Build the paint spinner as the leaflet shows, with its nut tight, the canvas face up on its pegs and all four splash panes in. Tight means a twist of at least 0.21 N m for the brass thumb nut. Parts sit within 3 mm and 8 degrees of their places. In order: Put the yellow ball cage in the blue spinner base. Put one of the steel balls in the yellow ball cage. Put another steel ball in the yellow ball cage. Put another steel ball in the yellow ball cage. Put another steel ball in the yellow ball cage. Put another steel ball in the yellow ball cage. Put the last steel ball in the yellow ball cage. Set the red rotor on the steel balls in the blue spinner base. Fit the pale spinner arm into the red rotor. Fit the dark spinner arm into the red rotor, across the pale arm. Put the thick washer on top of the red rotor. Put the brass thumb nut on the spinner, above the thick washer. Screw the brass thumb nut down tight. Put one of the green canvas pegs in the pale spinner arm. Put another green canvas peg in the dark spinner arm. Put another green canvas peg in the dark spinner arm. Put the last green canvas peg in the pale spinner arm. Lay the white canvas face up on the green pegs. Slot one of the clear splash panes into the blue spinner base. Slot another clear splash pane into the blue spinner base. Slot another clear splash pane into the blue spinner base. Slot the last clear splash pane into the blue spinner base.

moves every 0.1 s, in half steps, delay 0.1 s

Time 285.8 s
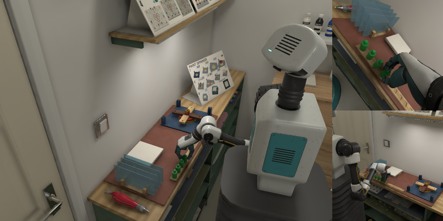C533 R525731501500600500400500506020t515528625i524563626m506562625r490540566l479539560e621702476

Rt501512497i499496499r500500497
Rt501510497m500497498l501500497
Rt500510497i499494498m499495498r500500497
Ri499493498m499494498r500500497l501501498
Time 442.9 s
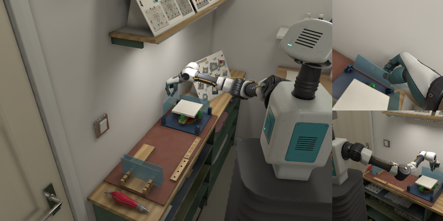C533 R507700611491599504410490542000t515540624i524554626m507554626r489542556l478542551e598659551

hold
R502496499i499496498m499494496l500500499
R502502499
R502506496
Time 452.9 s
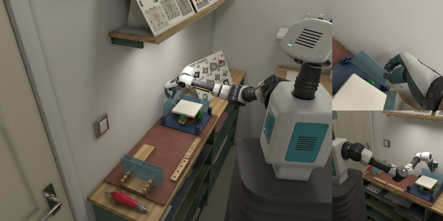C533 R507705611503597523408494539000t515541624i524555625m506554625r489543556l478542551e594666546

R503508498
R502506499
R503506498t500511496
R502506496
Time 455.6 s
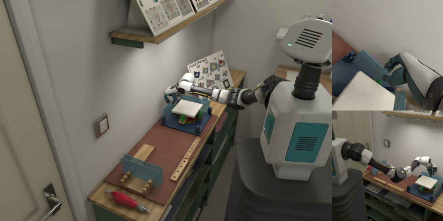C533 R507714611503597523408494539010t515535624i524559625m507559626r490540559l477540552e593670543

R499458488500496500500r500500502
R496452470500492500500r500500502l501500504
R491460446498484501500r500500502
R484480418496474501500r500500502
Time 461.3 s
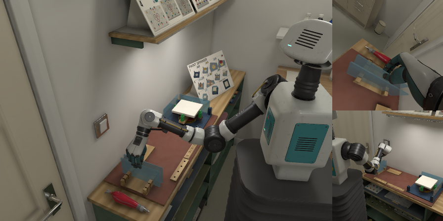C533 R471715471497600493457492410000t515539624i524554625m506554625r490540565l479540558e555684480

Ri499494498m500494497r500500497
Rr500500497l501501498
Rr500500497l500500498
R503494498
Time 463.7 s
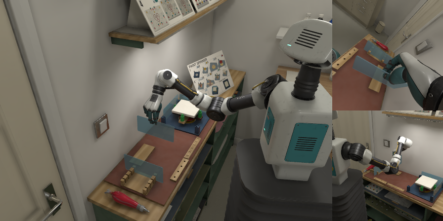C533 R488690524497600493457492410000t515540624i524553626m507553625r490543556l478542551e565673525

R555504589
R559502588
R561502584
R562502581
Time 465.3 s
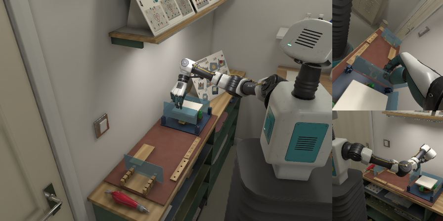C533 R520699572497600493457492410000t515540624i524553626m506554626r490543556l478542551e592656551

hold
hold
hold
hold
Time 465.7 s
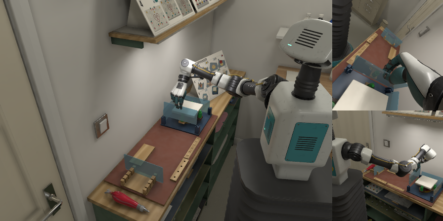C533 R520699572497600493457492410000t515540624i524553626m506554626r490543556l478542551e592656551

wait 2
R500498497499500498500
R500500497
R500500497497500500500
R502500499497502500500
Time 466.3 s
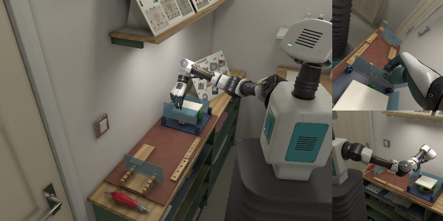C533 R520699572498600492457492410000t515540624i524553626m506554626r490543556l478542551e591657550

R502502499
R503500498499502498500
R503498498499500498500
R502498496499500498500
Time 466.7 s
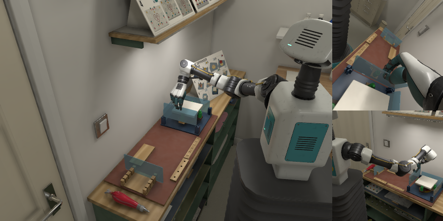C533 R520700573499600490455491411000t515540624i524553626m506554626r490543556l478542551e590657550

R500498497
Rt501510497i498495498
hold
hold
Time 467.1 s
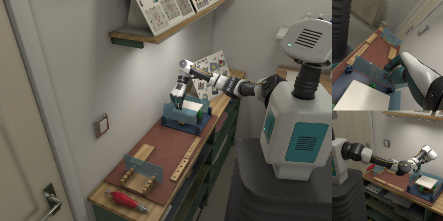C533 R520701573499599490455490411000t515539624i524553626m506553626r490543556l478542551e588657550

R502498496
R502502496
R502506496
R503508498
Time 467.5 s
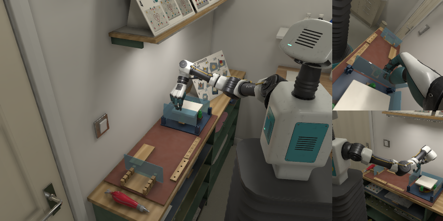C533 R520701573499599490455490411000t515539625i523553626m506553625r490543556l478542551e588657549

R503508498
R502508496
R502508496
R502508496
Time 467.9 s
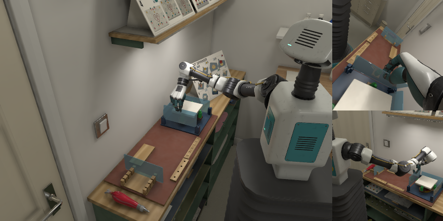C533 R520704573499599490455490411000t515539625i523553626m506553626r490543556l478542551e588658549

R502506496
R502506496
R502506496
R502508496
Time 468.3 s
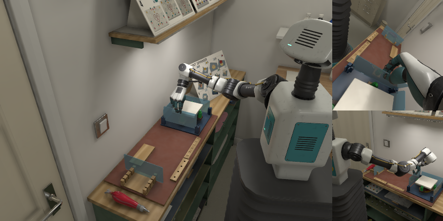C533 R520707573499599490455490411000t515539625i523553626m506553626r490543556l478542551e587659548

R503508498
R503508498
R502506496
R502506496
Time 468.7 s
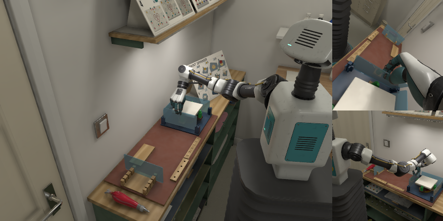C533 R520709573499599490455490411000t515539625i523553626m506553626r490543556l478542551e587660547

R502506496
R502506496
R502508496
R503508498
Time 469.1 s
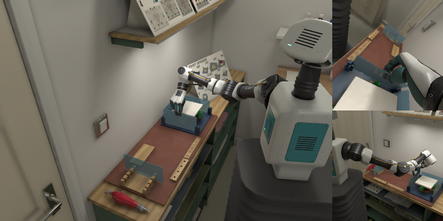C533 R520711573499599490455490411000t515539625i523553626m506553626r490543556l478542551e586661547

R503508498
R502506496
R502504496
hold
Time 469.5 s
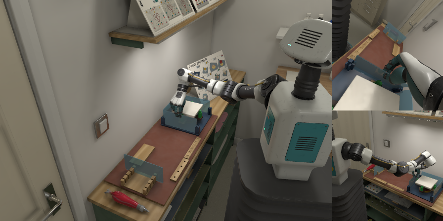C533 R520714573499599490455490411000t515540624i523553626m506553626r490543556l478542551e585661546

R502496496
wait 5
Rt500508497i500496498m500497499
Rt500503499i500499499m500499499
Rt500499500i500501500m500501500
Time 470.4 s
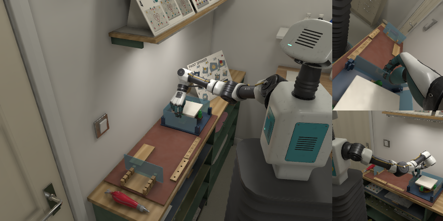C533 R520714573499599490455490411000t515539624i524553625m507554626r490543556l478542551e585661546

Rt500497500i500503500m500503500
Rt500495500i499505500m500505500
Rt500495500i500505500m500505500r500500503l501498502
Rt500498500m500503500r500499504l500499503
Rr500498507l501498506
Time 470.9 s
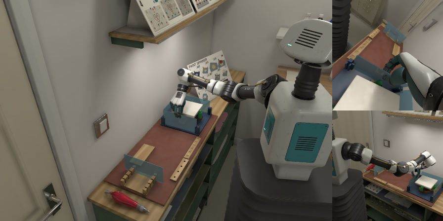C533 R520714573499599490455490411009t515534625i523558625m507559626r490542557l478541552e585661546

R502492496r500499504
R502480496r500501503l500500503
R502468493r500500502l500500502
R495464478r500500502
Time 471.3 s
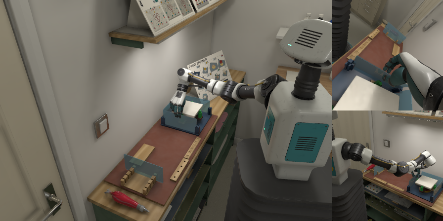C533 R520713573499599490455490411011t515534624i524560626m507560626r490541563l478539558e585661546

R484470457i500499500
R471480431r500499501l501500501
R463490415
R458494405501500502500r500499501
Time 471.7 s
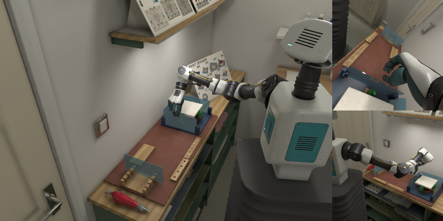C533 R516707565499599490455491411010t515534624i524559626m507560626r490541565l478539559e589662547

R456496405
R455494401
R454494404
R454494404501500502500
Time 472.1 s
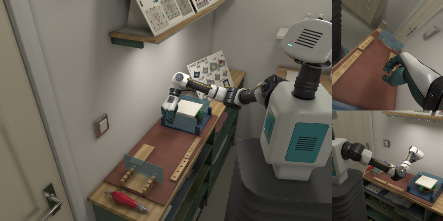C533 R507707545499600491455491411010t515534624i524559626m507560626r490540566l479539560e588670541

R456496402
R456496402
R456494402501498502500
R456494405
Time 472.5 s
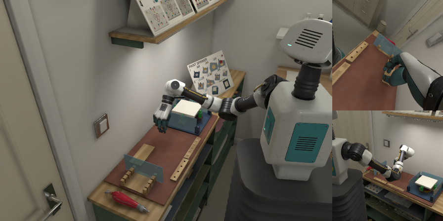C533 R497707525498600491455491411010t515534624i524559626m507560626r490540566l479539560e580679529

R456494405
R457496404501500502500
R458496405
R461494411
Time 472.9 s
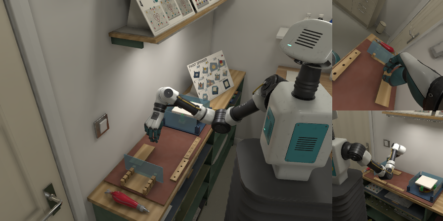C533 R488706505498600492456492410010t515534624i524559626m507560626r490540566l479539560e569685512

R465494420503500500500
R469496432
R473496440
R478494449
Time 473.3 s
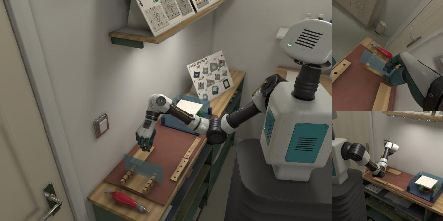C533 R480706488498600493456493410010t515534624i524559626m507560626r490540566l479539560e561686495

R482494455
R486496466501500502500
R490496475
R496496485
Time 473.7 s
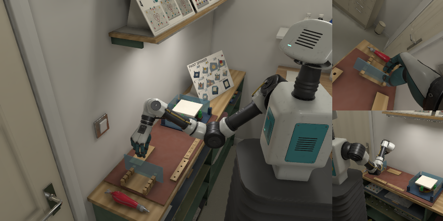C533 R475706479497600493456493410010t515534624i524559626m507560626r490540566l479539560e557684487

hold
hold
hold
hold
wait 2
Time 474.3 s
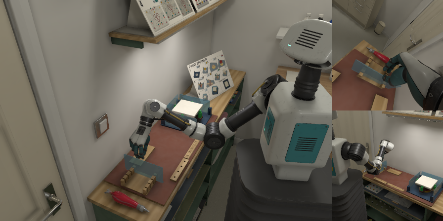C533 R475706477497600494456493410010t515534624i524559626m507560626r490540566l479539560e556684485

hold
R501512494
R501528494
R501534494
R500530497
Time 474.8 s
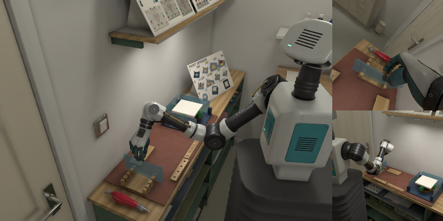C533 R474710477497600494456493410010t515534624i524559626m507560626r490540566l479539560e557685485

R500522497
R502514499
R503506498
hold
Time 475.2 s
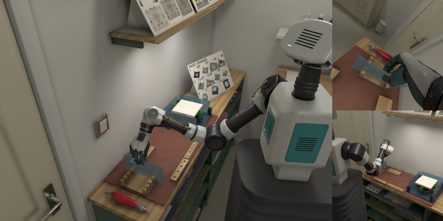C533 R474715477497600494456493410010t515534624i524559626m507560626r490540566l479539560e558686485

hold
Rt500505500i500494500m500494500
hold
Rt500505500i500494500m500494500
Rt500505500i500496500m500495500
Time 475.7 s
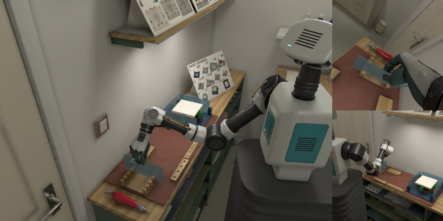C533 R474715477497600494456493410003t515538625i524555626m507555626r490540566l479539560e558686484

Rt501504499i499497499m499498499
Rt501508497i499496498m499497498r500501498l500500498
Rt501511495i498495497m499496496r500500497
Rm500496497r500500497l501500497
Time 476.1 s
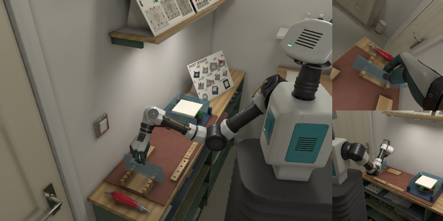C533 R474715477497600494456493410000t515539625i524553626m506553626r490540565l479539559e558686484

Rt501511497i499494498m500494498r500500497
Rr500500497l501501497
Rr500500497
hold
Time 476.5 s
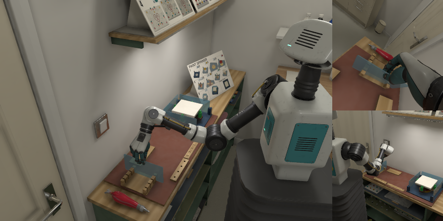C533 R474715477497600494456493410000t515539625i524553626m507553626r490540561l479539556e558686484

R502488499t501511496i498494498r500501497l500500498
R502476499
R500464497
R500456497r500501498l500501498
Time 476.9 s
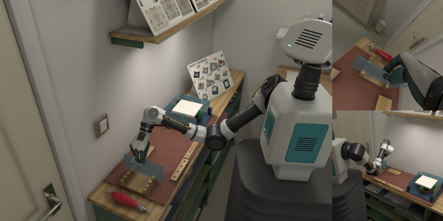C533 R474713477497600494456493410000t515539625i524552626m507553626r490541558l479540553e558686485

R500450497
R503452498
R503470498r499501499l500501499
hold
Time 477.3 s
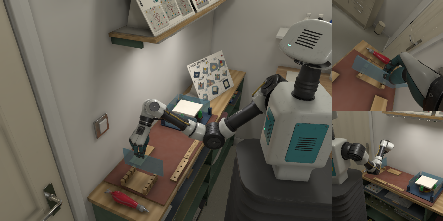C533 R474704477497600494456493410000t515539625i524552626m507553626r490542556l478541551e556684485

hold
R502496499
B500499499
B499494491
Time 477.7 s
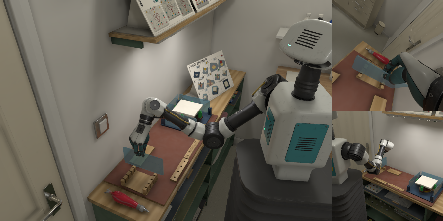C533 R474703477497600494456493410000t515539625i524552626m507553626r490542556l478542551e555683485

B497485476
B494474459
B492466446
B491461438
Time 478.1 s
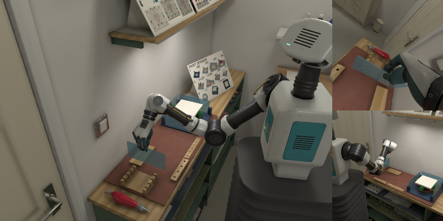C533 R479703490497600494451494413000t515539625i524552626m507553626r490542556l478542551e561683494

B490458434
B491460437
B492465444
B494474457
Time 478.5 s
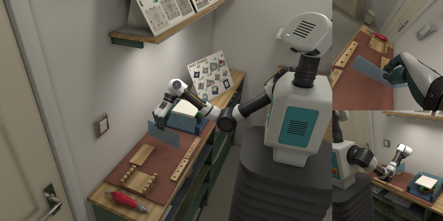C533 R499703532495600494435493424000t515539625i524552626m507553626r490542556l478542551e580684519

B496483472
hold
hold
hold
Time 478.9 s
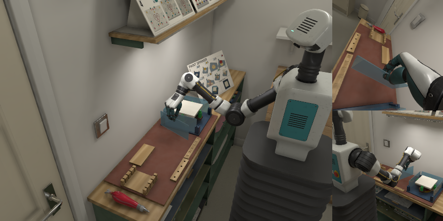C533 R511703548495600495429492430000t515539625i524552626m507553626r490542556l478542551e589683528

hold
hold
hold
hold
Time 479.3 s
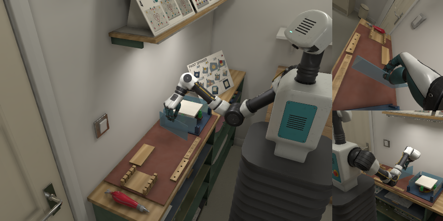C533 R510703547495600495429493430000t515539625i524552626m507553626r490542556l478542551e589683528

hold
hold
hold
R500486497
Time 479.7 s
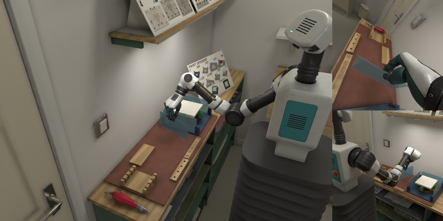C533 R510703547495600495429493430000t515539625i524552626m507553626r490542556l478542551e589683528

R502476499
R502464499
R503456498
R508446501500504500500
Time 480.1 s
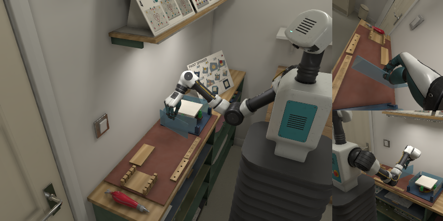C533 R510699548495600495429493430000t515539625i524552626m507553626r490542556l478542551e588682529

R516440508500510500500
R533446522500524500500
R551458536500538500500
R568478548500548500500
